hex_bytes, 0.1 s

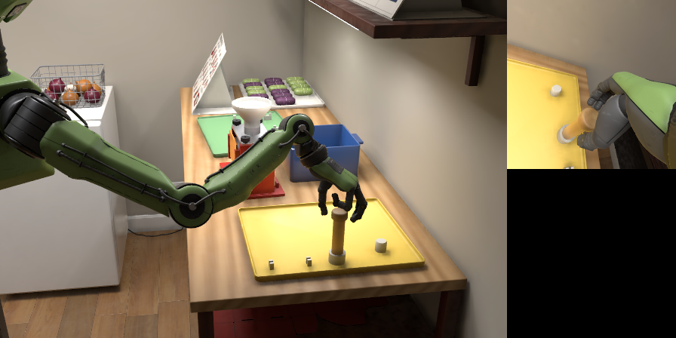R 194 624 1159, 0 100 0, 94 0 -35, 54, tips 15 12 124, 24 82 126, 6 81 125, -10 40 66. Base. Camera 763, 0 40 91, 100 1 0

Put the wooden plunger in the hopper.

8008008008008008007347FF8228008007E18008007E1807800800800800800800
